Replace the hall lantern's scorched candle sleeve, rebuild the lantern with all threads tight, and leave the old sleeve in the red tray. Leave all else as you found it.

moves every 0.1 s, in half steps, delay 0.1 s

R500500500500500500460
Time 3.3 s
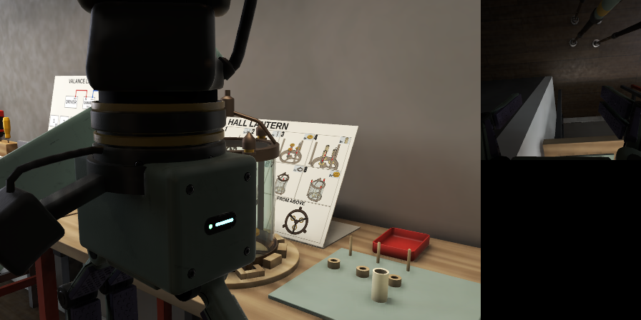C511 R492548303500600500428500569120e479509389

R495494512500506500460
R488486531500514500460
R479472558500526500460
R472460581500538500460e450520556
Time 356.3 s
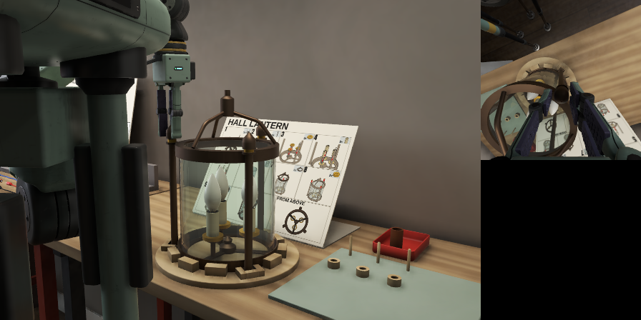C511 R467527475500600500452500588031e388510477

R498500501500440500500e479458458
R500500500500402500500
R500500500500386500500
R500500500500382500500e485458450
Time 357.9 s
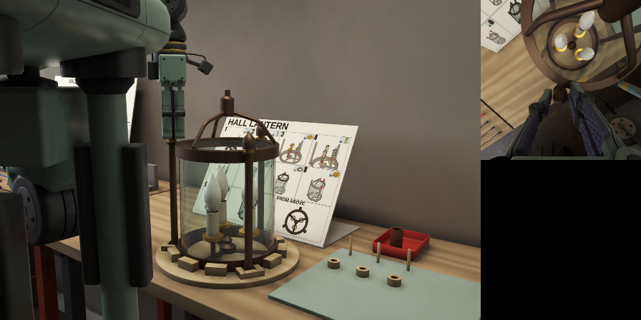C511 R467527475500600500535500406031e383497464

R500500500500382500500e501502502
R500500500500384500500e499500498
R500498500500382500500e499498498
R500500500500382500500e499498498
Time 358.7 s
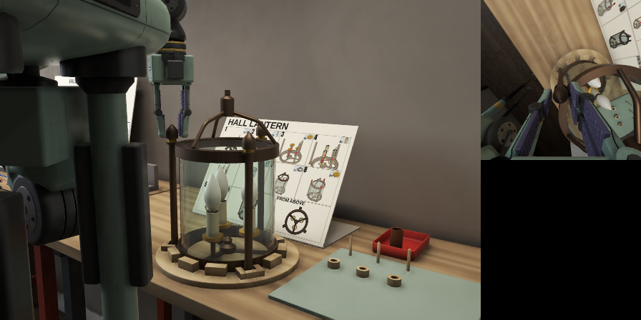C511 R467527475500600500589500545031e383497464

R500500500501384502500e497478476
R500500500500400500500e496476472
R500500500500442500500
hold
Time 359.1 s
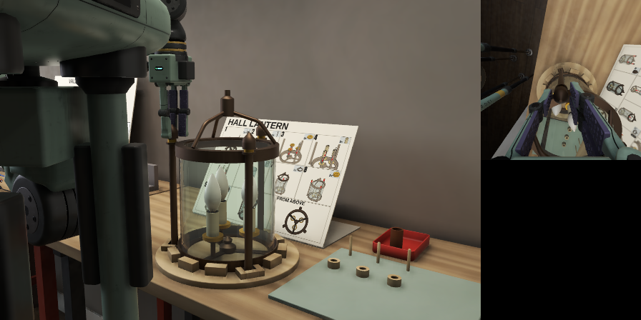C511 R467527475500600500535500594031e383494460

hold
hold
R500500500500500500488
R500500500
hold
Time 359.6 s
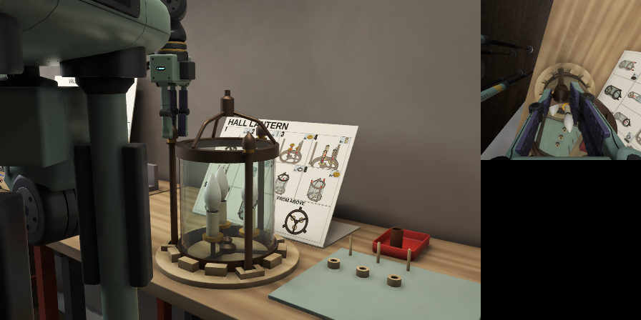C511 R467527475500600500533500595030e383493459

hold
hold
hold
R500500500500518500495
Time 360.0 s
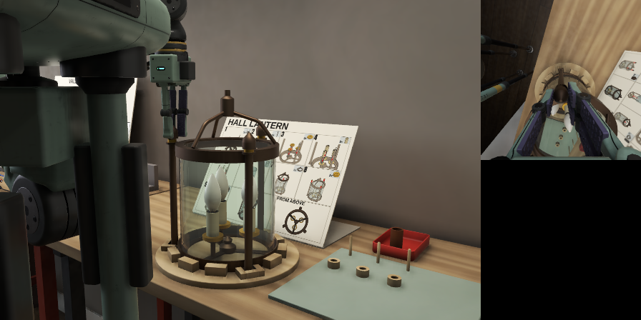C511 R467527475500600500533500595024e383493459

R500500500500560500500e505540546
R500500500500598500500
R500500500500616500500e524574581
R500500500499616498500
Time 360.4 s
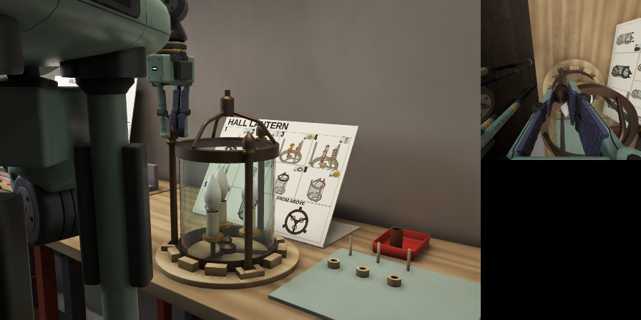C511 R467527475500600500573500568023e384500467

R501500502498616499500e519544544
R501500502498618501500e509514516
R502500501500614500500e502500501
R502500501500616500500e500498500
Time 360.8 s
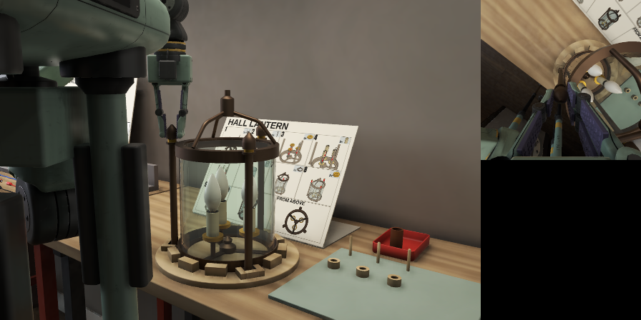C511 R467527475500600500600500491023e388509477

R502500499500616500500e500498500
R502500499500618500500e499496498
R502500499500616500500e499498498
R502500499500618500500e500500500
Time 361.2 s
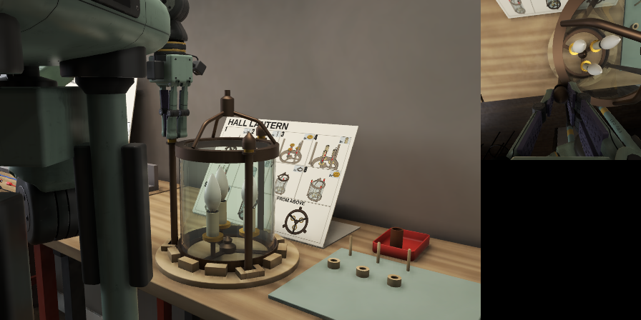C511 R467527475500600500561500421023e388509477

R502500499500618500500e500500500
R502500499499616498500e499498498
R502500499499618498500e499498498
R502500499500618500500e499498498
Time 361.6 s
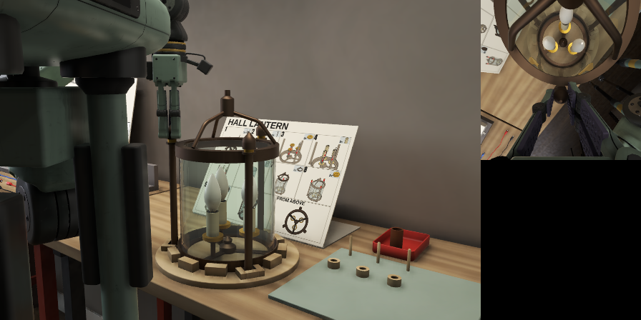C511 R467527475500600500482500402023e388509477

R502500499500618500500e500500500
R502500499500616500500e500498500
R502500499500616500500e499498498
R502500499500616500500e500500500
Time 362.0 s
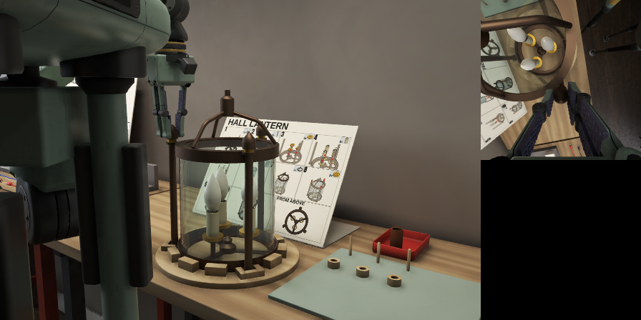C511 R467527475500600500415500448023e388509477

R502500499500618500500e499498498
R502500499499618498500e498500499
R502500499498616501500e500500500
R502500499498616501500e500500500
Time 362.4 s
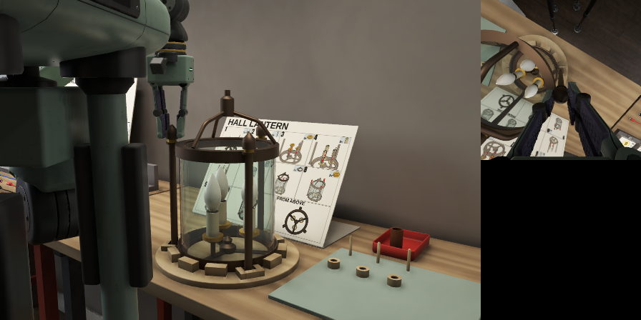C511 R467527475500600500404500529023e388509477

R502500499499616498500e498500499
R500500500499600498500e498500499
R500500500499556498500
hold
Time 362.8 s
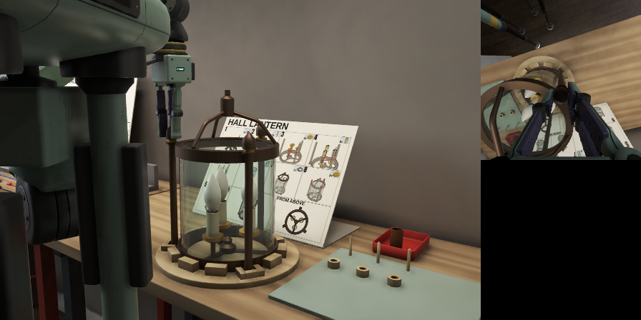C511 R467527475500600500449500586023e388509477

hold
R500500500500500500510
R500500500500500500508
hold
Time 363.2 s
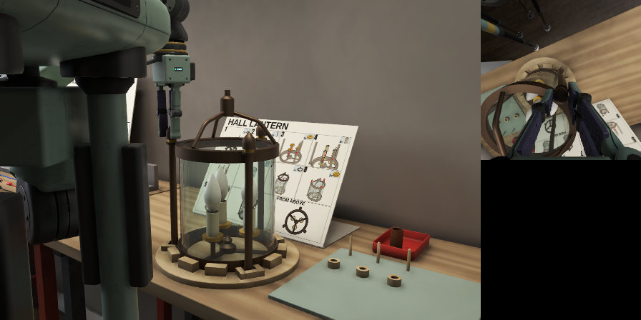C511 R467527475500600501452499588028e388510477

hold
R500500500500496500500
R500500500500462500500e486474473
R500500500500418500500
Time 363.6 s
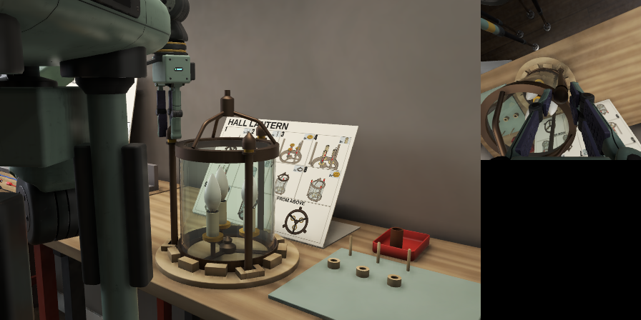C511 R467527475500600500449500586031e388510477

R499498498500390500500e472430425
R500498500499384498500e480446439
R500500500499384498500e490474467
R500502500499384498500e498496494
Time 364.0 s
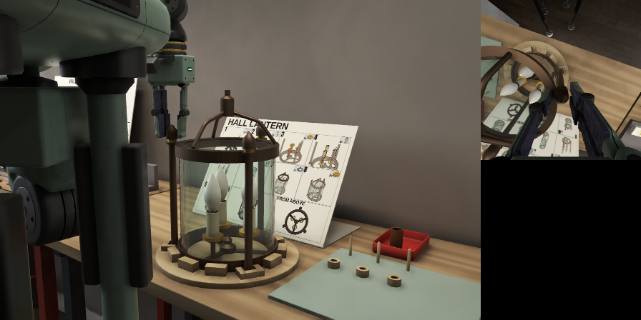C511 R467527475500600500404500527031e383498465

R500500500500382500500e500506506
R500500500500380500500e502504506
R500500500500382500500e501502502
R500500500500382500500e499498498
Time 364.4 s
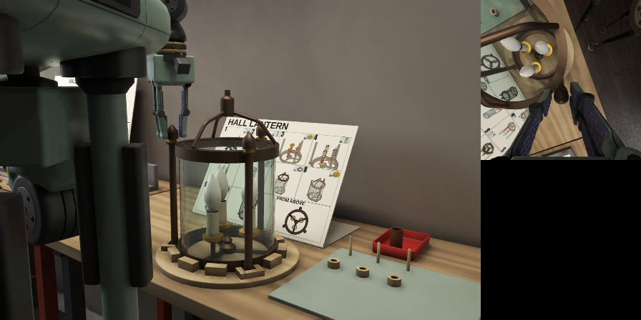C511 R467527475500600500416500446031e383498465

R500500500500386500500e499498498
R500500500500386500500e499498498
R500500500500382500500e499498498
R500500500500384500500e499498498
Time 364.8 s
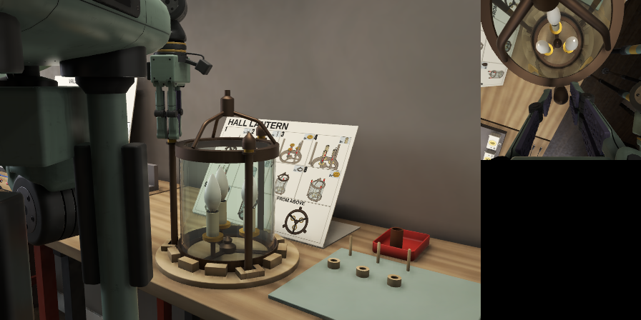C511 R467527475500600500484500401031e383497464

R500500500500384500500e499498496
R500500500500384500500e502506506
R500500500500382500500e503508510
R500500500500384500500e502504506
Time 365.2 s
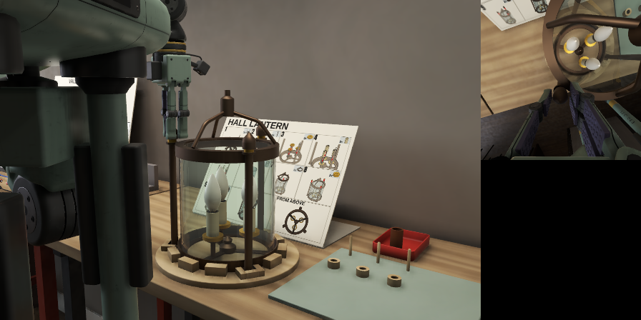C511 R467527475500600500562500421031e383497464

R500500500500382500500e500500500
R500500500500384500500e501498498
R500500500500384500500e501496496
R500500500500382500500e501496496
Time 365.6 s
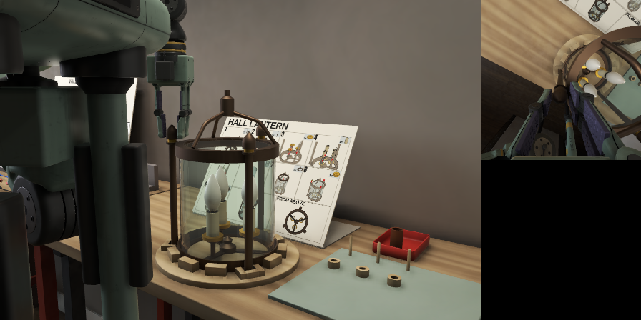C511 R467527475500600500600500493031e383498465

R500500500500382500500e501498498
R500500500500382500500e501498498
R500500500500382500500e498486486
R500500500500386500500e495474470
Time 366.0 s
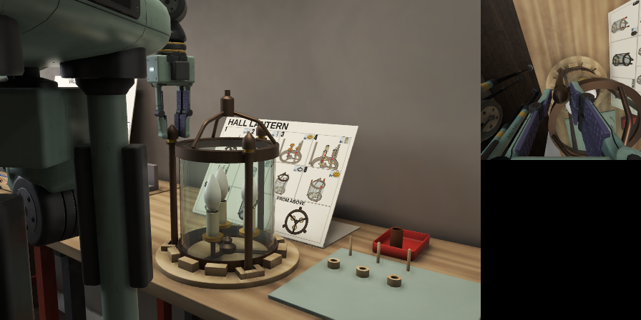C511 R467527475500600500571500570031e383497464

R499500498500422500500e497480476
R500500500500464500500
hold
R500500500500500500500
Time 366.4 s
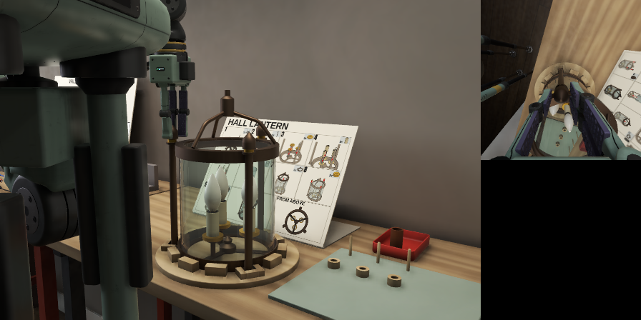C511 R467527475500600500533500594031e382494460

hold
R500500500500500500488
hold
hold
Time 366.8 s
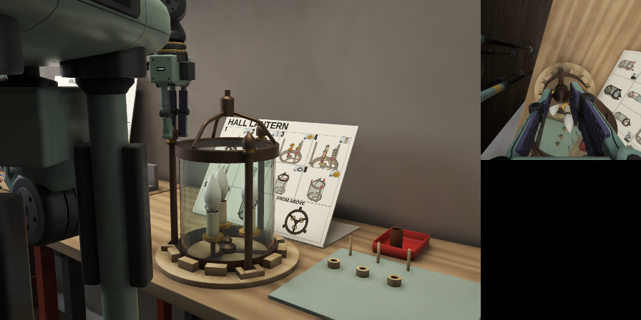C511 R467527475500600500533500594030e382494460

hold
hold
hold
R500500500500502500495
R500500500500538500500
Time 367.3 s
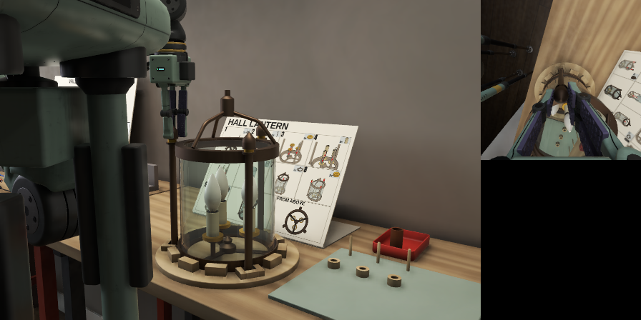C511 R467527475500600500533500594023e382494460

R500500500500582500500
R500500500500612500500e519570580
R501500502500616500500
R501500502498618501500e523552556
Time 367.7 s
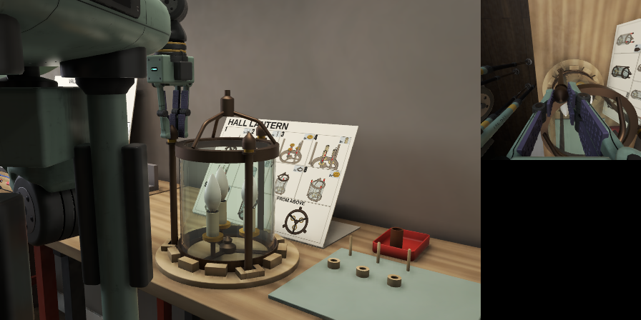C511 R467527474500600500572500569023e384502469

R501500502500614500500e515528529
R501500502500618500500e508514514
R501500502500618500500e504506505
R502500501500618500500e500500500
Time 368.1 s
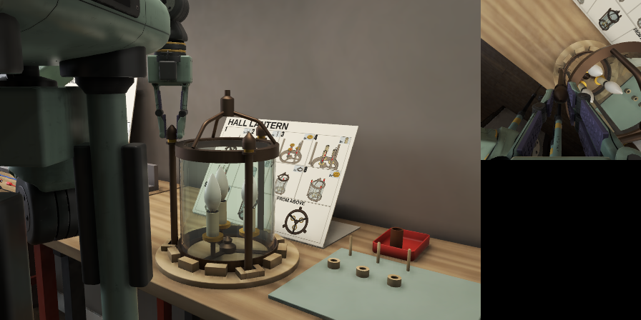C511 R467527474500600500600500492023e388509477

R502500501500618500500e499498498
R502500501499618498500e499498498
R502500501499616498500e499498498
R502500501499618498500e500500500
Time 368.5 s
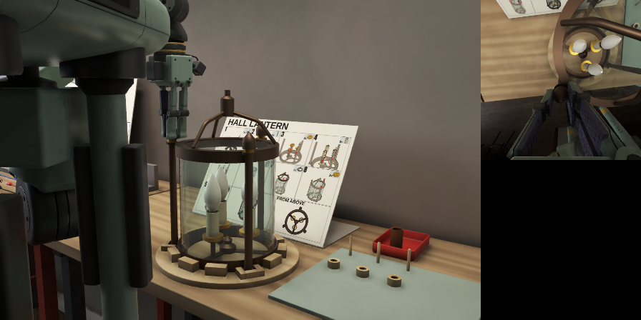C511 R467527475500600500561500421023e388510477

R504500501500618500500e500500500
R504500499500618500500e500500500
R504500499499616498500e500500500
R504500499499618498500e498500501
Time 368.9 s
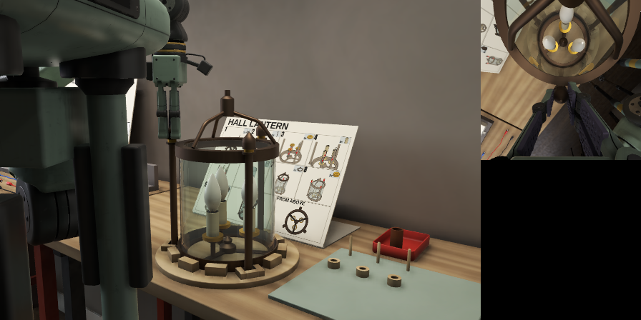C511 R467527475499600500482500402023e388510477

R504500499499620498500e499498498
R504500499500616500500e499498498
R503500497500616500500e499498498
R501500498498616501500e500500500
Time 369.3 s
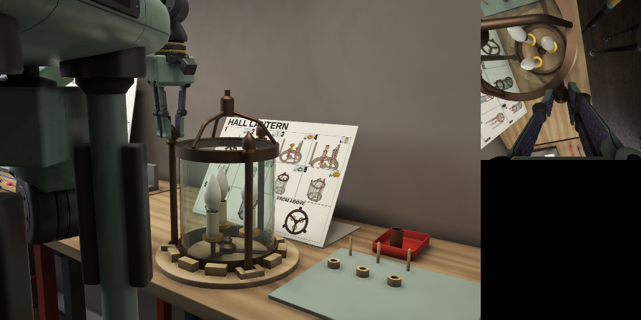C511 R467527475500600500414500448023e388510477

R501500498498618501500e500500500
R501500498498620501500e500500500
R501500498500618500500e499498498
R501500498500618500500e499498498
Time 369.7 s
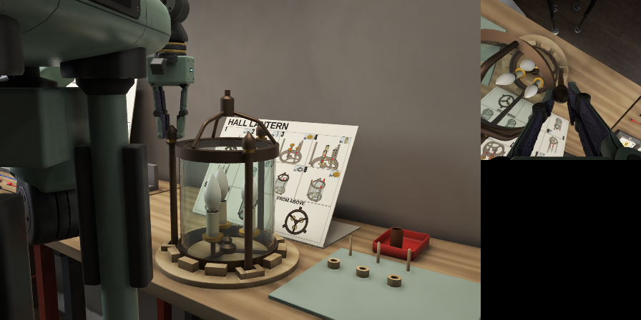C511 R467527475500600500404500529023e388510477

R499500498500612500500e499498498
R499500498500580500500e500498500
R499500498500534500500
hold
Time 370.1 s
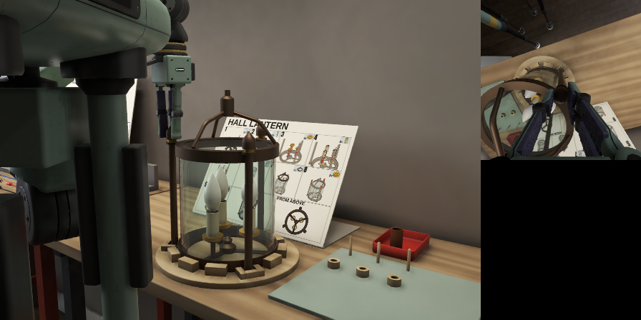C511 R467527475500600500449500586023e388510477

hold
R500500500500500500510
R500500500500500500508
hold
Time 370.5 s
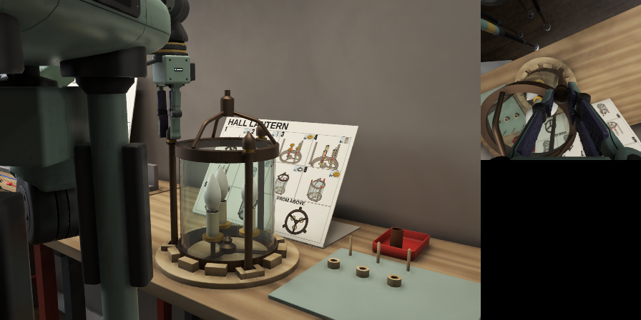C511 R467527475500600500452500588023e388510478

hold
R500500500500496500500
R499500498500464500500e488474474
R499500498500422500500
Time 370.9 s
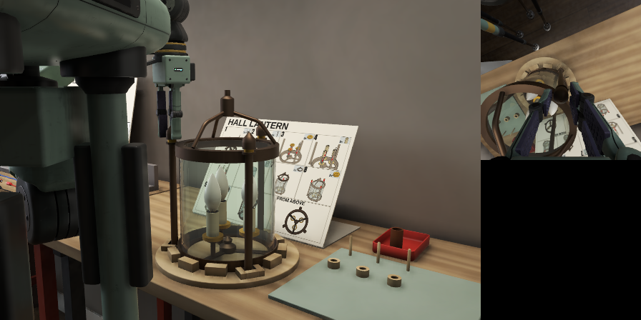C511 R467527475500600500451500587031e388510478

R500498500500398500500e473434431
R500498500500390500500e479442435
R500500500500390500500e489468462
R500500500499390498500e495494491
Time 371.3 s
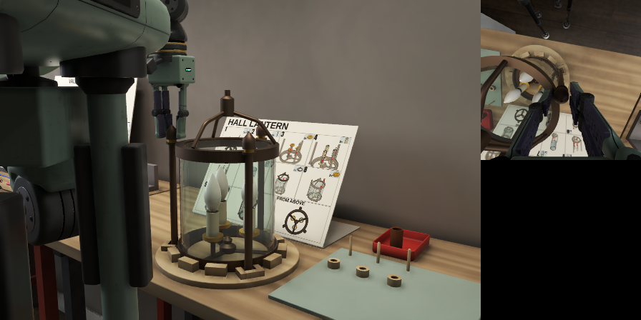C511 R467527475499600500409499541031e384498466

R501500502499392498500e499502502
R500500500500392500500e499504502
R500500500500392500500e501504502
R500500500500390500500e501502502
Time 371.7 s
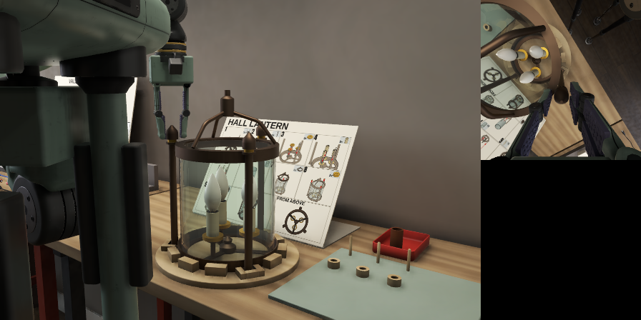C511 R467527475500600500407500464031e383498465

R500500500500390500500e499502504
R500500500500392500500e501504504
R500500500500392500500e501504504
R500500500500392500500e498496494
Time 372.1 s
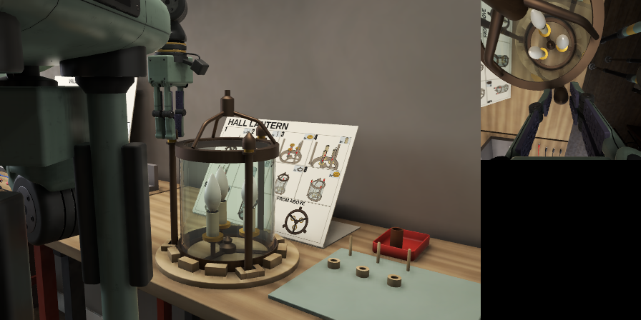C511 R467527475500600500459500409031e383498465

R500500500500390500500e497492490
R500500500500390500500e498496494
R500500500500390500500e501500502
R500500500500390500500e501502504
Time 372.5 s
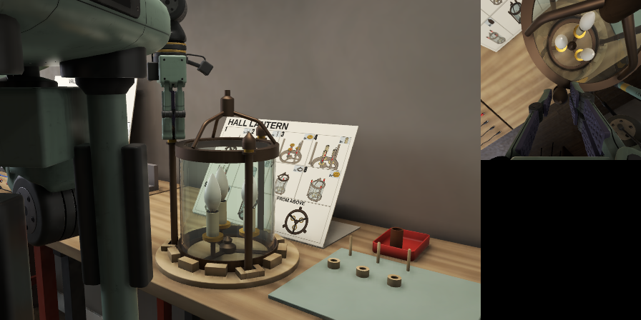C511 R467527475500600500535500406031e383497464

R500500500500390500500e501502502
R500500500500392500500e501502502
R500500500500392500500e503502503
R500500500500390500500e501502504
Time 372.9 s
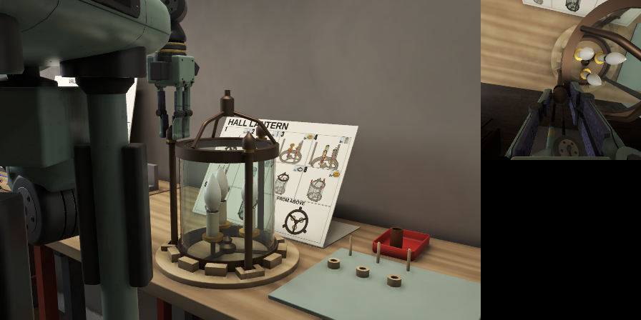C511 R467527475500600500591500458031e383498464

R500500500500390500500e500500500
R500500500500394500500e501496496
R500500500500426500500e501500498
R500500500500468500500
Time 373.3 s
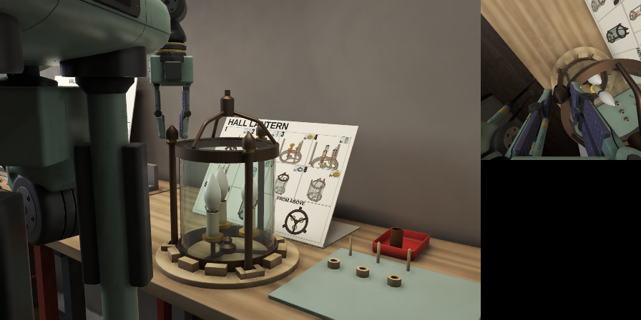C511 R467527475500600500594500534031e383497464

hold
hold
R500500500500500500484
hold
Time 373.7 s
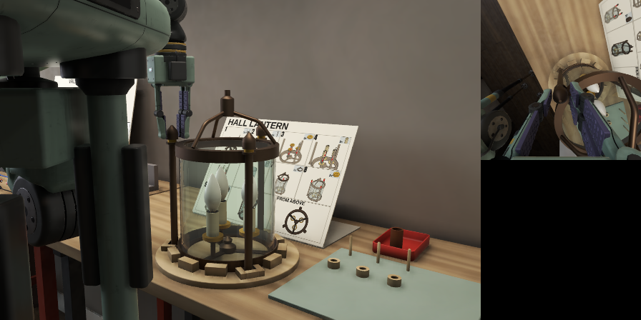C511 R467527475500600500588500547031e383498464

hold
hold
hold
hold
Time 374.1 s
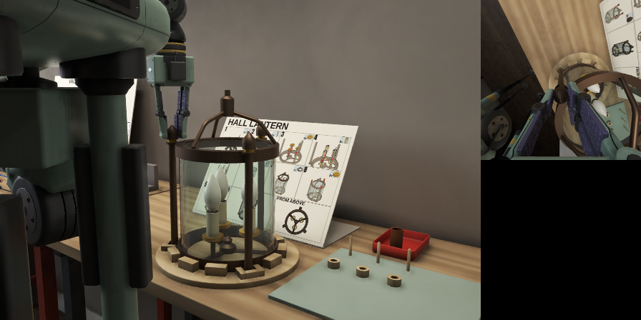C511 R467527475500600500588500548023e383498464

hold
R502500501500500500490
R502500501500504500500
R502500501500536500500
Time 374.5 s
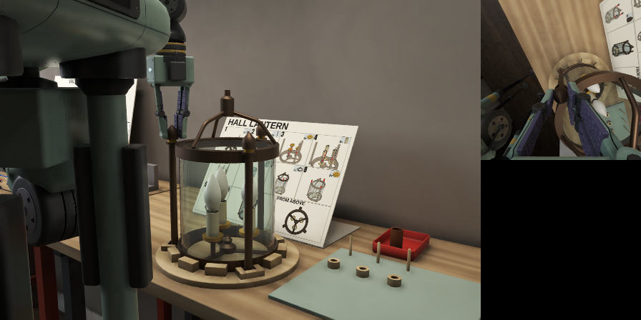C511 R467527475500600500588500548023e383497464

R502500501500576500500e517548558
R502500501500604500500
R502500501500610500500e520542546
R502500501500612500500e509516516
